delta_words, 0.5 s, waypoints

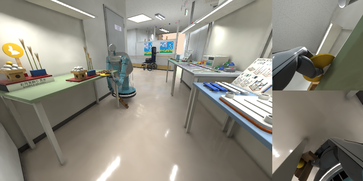R -400 806 1754, 82 52 -24, -46 85 25, 6, tips 14 32 125, 21 53 126, 3 54 125. L -419 286 1344, -99 -15 -6, -15 99 2, 4, tips 14 -35 124, 20 -53 126, 4 -54 125. Base. Camera 1036, -1 37 93, 100 1 0

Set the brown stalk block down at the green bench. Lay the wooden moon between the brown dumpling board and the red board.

R up 1 tipaway 0 close 6t504535484i499478490m502489495 L down 2 away 4 ccw 1 tipright 1 close 4t501484495i500511496m501506497
